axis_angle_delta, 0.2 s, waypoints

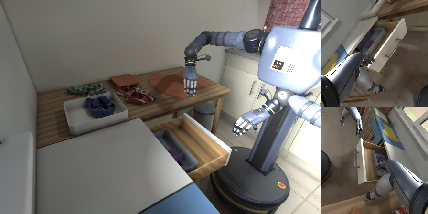R 434 -290 234, 0 0 -100, 54 84 0, 95, tips 15 -8 124, 21 102 126, 4 102 126, -13 102 121, -28 101 104. L 370 47 149, 6 -2 -100, -90 42 -6, 85, tips 15 3 124, 21 -97 125, 4 -96 125, -13 -97 122, -27 -94 107. Base. Camera 1062 401 677, -44 -73 -52, -86 51 2

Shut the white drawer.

right position: 0.0 0.0 0.0; gripper: 9.5; thumb: 0.0 0.1 0.0; index: 0.0 -0.1 0.0; middle: 0.0 0.0 0.0; ring: 0.0 0.0 0.0; little: 0.0 0.0 0.0
left position: -1.8 -3.7 -3.7; rotation: -0.11 -0.42 0.90 6.7; gripper: 8.5; thumb: 0.0 0.0 0.0; middle: 0.0 0.0 0.0; ring: 0.0 0.0 0.0; little: -0.1 -0.3 -0.2
base: 0.0 0.0 0.0
